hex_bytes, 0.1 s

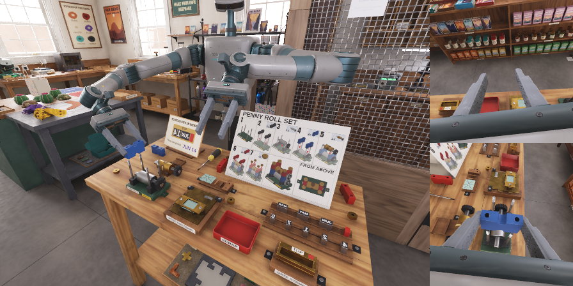R -318 358 661, 65 66 -38, -50 0 -86, 80. L -15 220 493, -36 57 -74, -90 0 44, 58. Base. Camera 538, 0 46 89, 100 1 0

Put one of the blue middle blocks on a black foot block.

7DE8067F68008008007538008008008008008008B4800800800
